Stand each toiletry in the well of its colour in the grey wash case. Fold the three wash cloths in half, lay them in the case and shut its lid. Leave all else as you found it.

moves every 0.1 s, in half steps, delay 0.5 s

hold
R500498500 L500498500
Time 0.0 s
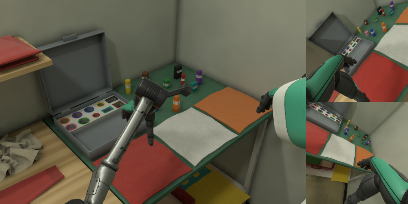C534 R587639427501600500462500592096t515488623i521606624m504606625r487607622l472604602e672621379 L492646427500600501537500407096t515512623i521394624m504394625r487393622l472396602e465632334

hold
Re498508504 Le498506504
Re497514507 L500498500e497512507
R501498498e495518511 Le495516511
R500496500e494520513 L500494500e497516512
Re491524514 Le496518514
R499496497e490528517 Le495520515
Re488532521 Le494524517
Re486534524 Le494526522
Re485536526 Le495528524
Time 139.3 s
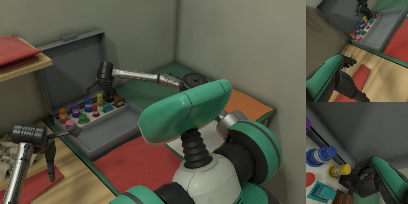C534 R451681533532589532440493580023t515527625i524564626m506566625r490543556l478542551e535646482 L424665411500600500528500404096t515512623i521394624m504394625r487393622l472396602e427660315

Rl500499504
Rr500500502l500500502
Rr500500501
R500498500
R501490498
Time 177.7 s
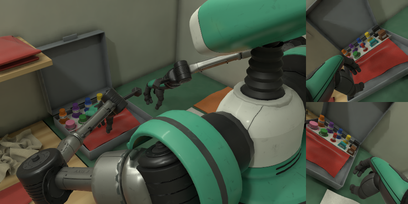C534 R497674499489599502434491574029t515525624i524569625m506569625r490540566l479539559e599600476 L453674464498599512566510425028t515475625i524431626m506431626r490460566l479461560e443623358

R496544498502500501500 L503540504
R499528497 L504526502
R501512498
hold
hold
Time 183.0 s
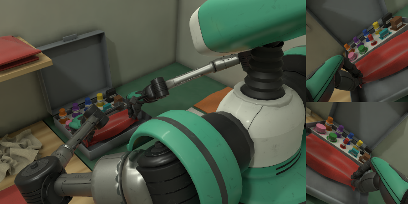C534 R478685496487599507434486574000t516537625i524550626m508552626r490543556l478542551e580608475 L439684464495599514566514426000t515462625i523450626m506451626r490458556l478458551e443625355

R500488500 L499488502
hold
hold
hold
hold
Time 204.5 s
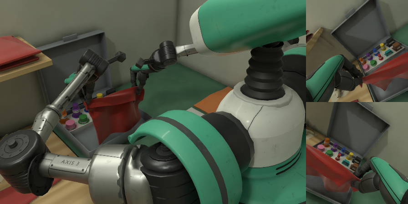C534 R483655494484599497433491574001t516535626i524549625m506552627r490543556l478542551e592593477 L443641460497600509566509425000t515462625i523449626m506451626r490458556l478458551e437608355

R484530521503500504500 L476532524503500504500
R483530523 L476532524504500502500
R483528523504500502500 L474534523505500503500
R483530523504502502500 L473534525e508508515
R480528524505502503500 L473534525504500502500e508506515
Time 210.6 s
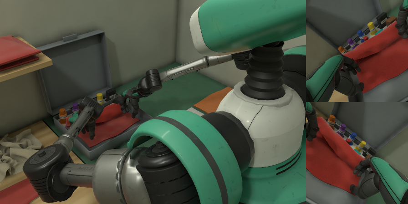C534 R475686500494600499428496570030t515524624i524569625m506569625r490541566l478539559e574605474 L439685469502600507561504421030t515476624i524431625m506431625r490460566l479461560e446623362

R502524505 L502522501
R501520503 L503518499
R500514500500500500500 L501514498
R500510500t500501500 L500510500
hold
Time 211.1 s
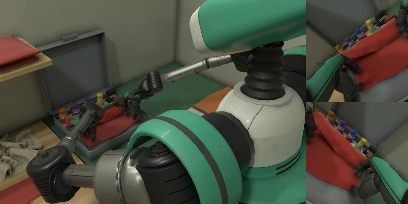C534 R476690502494600499428496570030t515524624i524569625m506569625r490541566l478539559e574607474 L439690470502600506561504421030t515476624i524431625m506431625r490460566l479461560e447625363

Rt500505499i500498499m500498499r500500499l500500499
Rt501508499i500496499m500496499r500500497l501500497
hold
Ri500497500r500500497l501501497
Rm500498500r500500497l501501497
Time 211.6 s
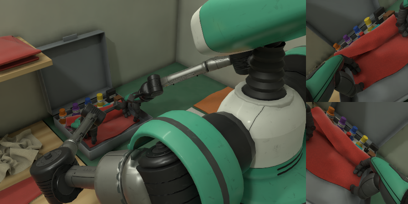C534 R476693503494600499428496570029t515524624i524569625m506569625r490541566l478539559e573609473 L440692470502600507561504421029t515475624i524431625m506431625r490460566l479461560e448626364

Lt500499500i500501500m500502500
Rt501511497i499494498m500494498r500501497l500501498 Lt500496500i500505500m500505500
R502506501t502522492i498488497m499489496
Rt503525489i498486496m499487495r500501498l500501498 Lt500496500i500505500m500505500
Rt502519492i499489497m500490497r499501498 Lt500496500i500505500m500505500
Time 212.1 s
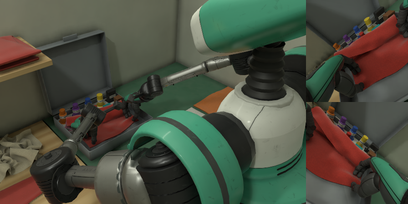C534 R476693503494600499428496570018t516532623i524565625m506565624r490541562l479540556e573609473 L440692470502600507561504421029t515476624i524431625m506431625r490460566l479461560e448626364

R500502500t502519491i499489496m500490496r499501498l500501498 Lt500496500i500505500m500505500
Rt502520491i499488496m500490496r500501498 L499510497t500496500i500505500m500505500
Rt502521490i498487495m499488495 Lt500496500i500505500m500505500
Rr500501499 Lt500495500i500505500m500505500
Rt502522490i498486495m499487495 Li500506500m500505500
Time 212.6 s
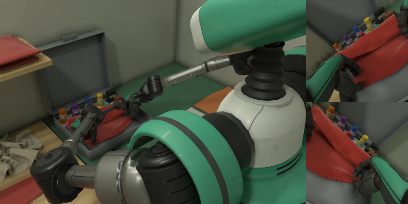C534 R476694503494600499428496570001t516542620i522558623m505557622r490542559l479541553e573609473 L440692470502600507561504421021t515473624i524437625m506437625r490460566l479461560e448626364

Rt502522489i498486495 Lt500495500i500506500m500505500
Rt502523489i498485495m499487494 Lt500495500i500506499m500505500
Rt502524488i497485494m499486493 Lt500494500i500506499m500505500
Lt500499500m500506500
Lt501487496i498507498m499507497r500500499l500500499
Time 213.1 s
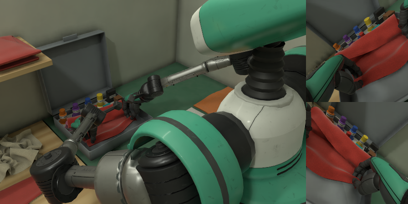C534 R476693503494600499428496570000t517543621i523558624m506557623r490543556l478542551e573609473 L440692470502600507561504421008t515467624i524444626m507444625r490460566l479461560e448627364

Lt502473490i495513495m498513493r500500497l500500497
Rt502525488 Lt504461482i493518492m497518489
Lr500500497l501500497
Ri497485494 Lr500500497l501499498
Ll501499498
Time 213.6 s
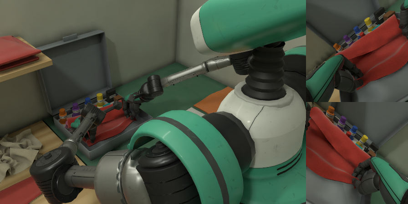C534 R476693503494600499428496570000t517542622i524557625m506556624r490543556l478542551e573609473 L440692470502600507561505421003t515467626i525450626m507448627r490460566l479461560e448626364

Rm499486493 Lt504462482m497518489r500500497l500500498
Ri496484493 Ll500500498
Rt501525487m499485493 Lr499500497l500500498
Ll500500498
Lr500499498l500499498
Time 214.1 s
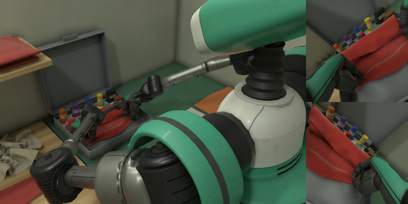C534 R476693503494600499428496570000t518542622i525557625m506556624r490543556l478542551e573609473 L440692470502600507561504421000t515465625i525451625m507449626r490460562l479460556e448626364

Rt501526487 Lr500499498
Ll500499499
Lr500499499l500499499
hold
Rt501526487 Lr500498499
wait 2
R498500499 L500508500
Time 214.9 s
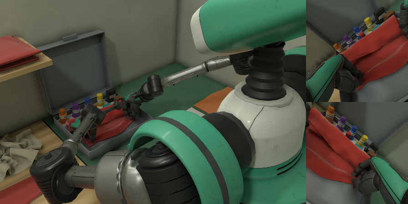C534 R476693503494600499428496570000t518542622i525556625m505554624r490543556l478542551e573609473 L440692470502600507561504421000t516465625i525451625m507449626r490459557l478458551e448626364

R498496499 L498502499
R498488499i495483493 L498494499
R498478499 L498482499
R498464499500502500500 L498468499
R501456498 L499458497500498500500
R501452498 L499452497
R502450496 L501450498500498500500e486476496
R503450495500502500500 L502448496
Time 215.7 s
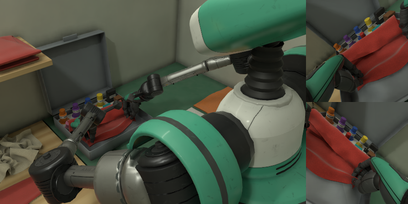C534 R476692502494600499428496570000t518543622i524557625m504553624r490543556l478542551e573609473 L439691470502600506561504421000t516465625i525451625m507449626r490457556l478458551e448626363

R503448493 L501448494
R504448491 L503448493500498500500
R504448491e514468504 L503448493
R506448492500502500500 L503448493
R507448490 L503450493500500500500
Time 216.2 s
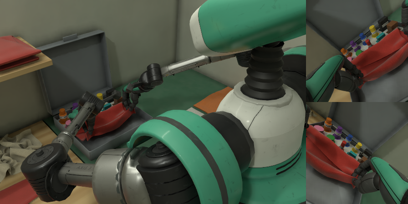C534 R476680502494600499429496570000t518543622i523557625m504553624r490543556l478542551e576603475 L439680469502600507562504422000t516465625i525451625m507449626r490457556l478458551e445622362

R507450490 L506450492
R507450490500500500500 L507450490
R508448488 L507448490502500501500e490476493
R510450489 L508448488
R510450489500500500500 L508450488500498500500
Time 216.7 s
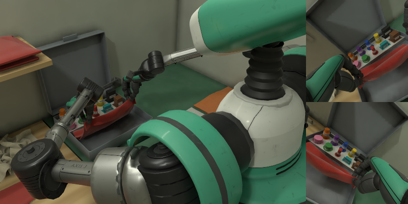C534 R478667500493600500430495572000t518543622i523557625m504553624r490543556l478542551e580596476 L440666467501600507563505422000t516465625i525451625m507449626r490457556l478458551e442618360

R510450489 L508452488
R510448489 L510450489
R510450487 L510450489
R509454486500500500500 L508454488
R510458489 L508456488
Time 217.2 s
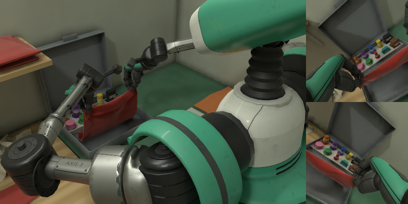C534 R480654497493600500431495572000t518543622i523557625m504553624r490543556l478542551e584590477 L442653465501600508563506423000t516465625i525451625m507449626r490457556l478458551e439612358

R509466491 L507464490
R506472492 L508474493
R504480495 L504482495
R504488497 L504488497
hold
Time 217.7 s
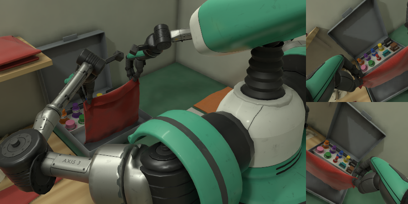C534 R482641494493600501431495572000t518543622i523557625m504553624r490543556l478542551e588585477 L444641462501600508564506423000t516465625i525451625m507449626r490457556l478458551e438608357

L500498500
hold
hold
hold
hold
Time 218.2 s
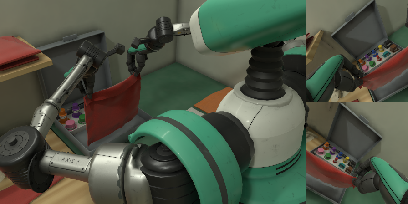C534 R483636493493600500431495572000t518543622i523557625m504553624r490543556l478542551e590583476 L445635460501600508564506423000t516465625i525451625m507449626r490457556l478458551e437606356

hold
hold
hold
hold
hold
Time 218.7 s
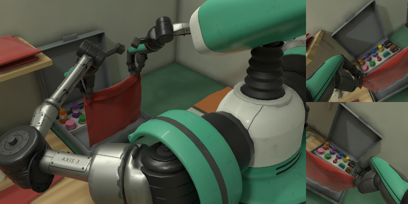C534 R483636493493600500431495572000t518543622i523557625m504553624r490543556l478542551e590583476 L445635460501600508564506423000t516465625i525451625m507449626r490457556l478458551e438606356

hold
hold
hold
hold
hold
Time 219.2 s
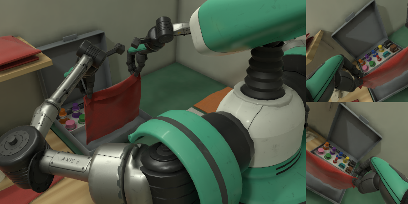C534 R483636493493600500431495572000t518543622i523557625m504553624r490543556l478542551e590583476 L445635460501600508564505423000t516465625i525451625m507449626r490457556l478458551e438606356

hold
hold
hold
hold
hold
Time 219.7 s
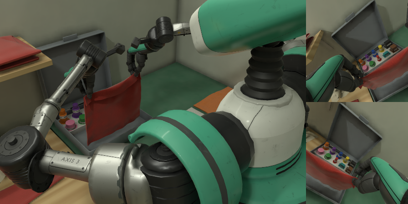C534 R483636493493600500431495572000t518543622i523557625m504553624r490543556l478542551e590583476 L445635460501600508564505423000t516465625i525451625m507449626r490457556l478458551e438606356

hold
hold
hold
hold
hold
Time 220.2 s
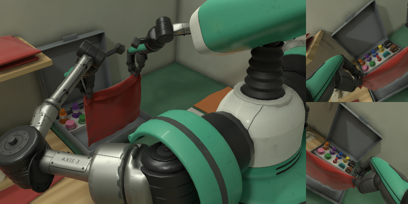C534 R483636493493600500431495572000t518543622i523557625m504553624r490543556l478542551e590583476 L445635460501600508564505423000t516465625i525451625m507449626r490457556l478458551e438606356

hold
hold
hold
hold
R502502496 L504500497
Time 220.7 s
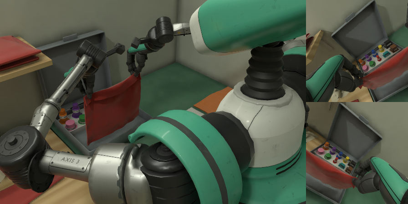C534 R483636493493600500431495572000t518543622i523557625m504553624r490543556l478542551e590583476 L445635460501600508564505423000t516465625i525451625m507449626r490457556l478458551e438606356

R505504494 L508500493e496494494
R513510491 L513502486
R517516488 L517504482
R517524488 L516516485
R514532489 L509528491
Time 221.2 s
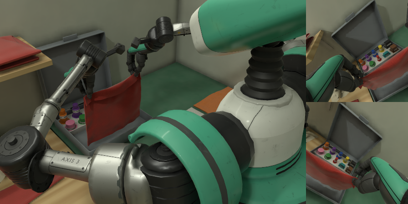C534 R483636493493600500431495572000t518543622i523557625m504553624r490543556l478542551e590583476 L445635460501600508564505423000t516465625i525451625m507449626r490457556l478458551e438606356

R504536497e502506501 L499534502
R495538506 L490534511
R486534516 L485532517
R484532519 L483530518
R484528521 L482526520
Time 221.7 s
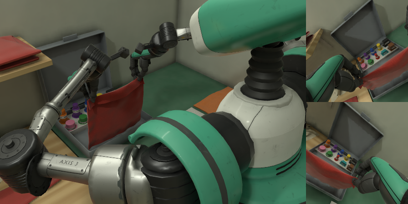C534 R487640490493600500431495572000t518543622i523557625m504553624r490543556l478542551e592585477 L448638457501600508564506423000t516465625i525451625m507449626r490457556l478458551e437606354

R482528520502500501500 L482526520501500503500
R481528522 L482526520
R481526522 L482526520
R481526522501502503500 L482526520504500502500
R481528522503500504500 L481526522
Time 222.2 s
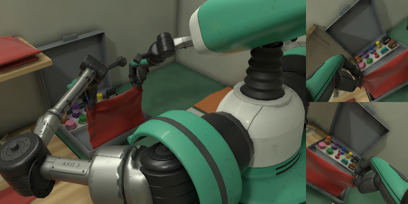C534 R484649493493600500431495572000t518543622i523557625m504553624r490543556l478542551e590587477 L445646461501600508564505423000t516465625i525451625m507449626r490457556l478458551e438610355

R481528522 L480526519
R481528522502500501500 L482526520502500501500
R481526522 L482526520e507502514
R483526523502502501500 L481524522
R483526523503500504500 L481524522503500504500
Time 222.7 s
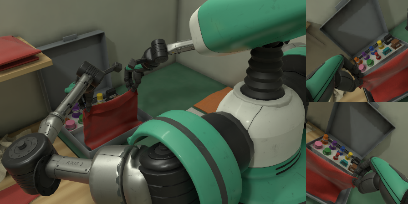C534 R479657499492600501431494572000t518543622i523557625m504553624r490543556l478542551e584591477 L441653466500600509563507423000t516465625i525451625m507449626r490457556l478458551e440612358

R481528522 L482526520
R481528522 L482526520
R481526522502502501500 L482524520502500501500
R484524519504502502500 L483524518
R485520517 L484520515502500501500
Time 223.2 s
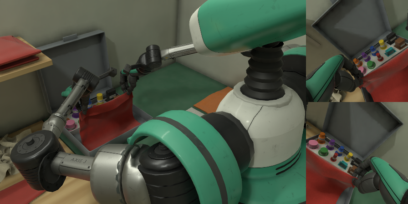C534 R474664505492600502431493572000t518543622i523557625m504553624r490543556l478542551e578595476 L436660472499600510563508423000t516465625i525451625m507449626r490457556l478458551e442614362

R490514511 L490514511
R494508508 L495508506
hold
hold
L500498500502500501500
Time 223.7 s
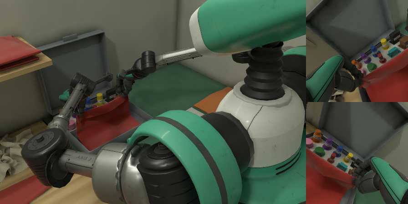C534 R469671510490599504431490572000t518543622i523557625m504553624r490543556l478542551e572599474 L431667477498599511563509423000t516465625i525451625m507449626r490457556l478458551e445616367

hold
hold
hold
R503500499 L502500496
R504500495 L505502494498500499500
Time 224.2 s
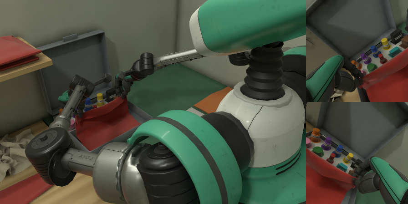C534 R468673512490599504431490572000t518543622i523557625m504553624r490543556l478542551e569601474 L430669479498599511563510423000t516465625i525451625m507449626r490457556l478458551e446617369

R510502489498500499500 L508504488496500498500
R512504484497500496500 L512506484496500498500
R515506478495500496500 L515508478495500496500
R516506476494500495500 L517510477494500495500
R518508475494500495500 L517512477494500495500
R518508475495498496500 L518512475495500496500
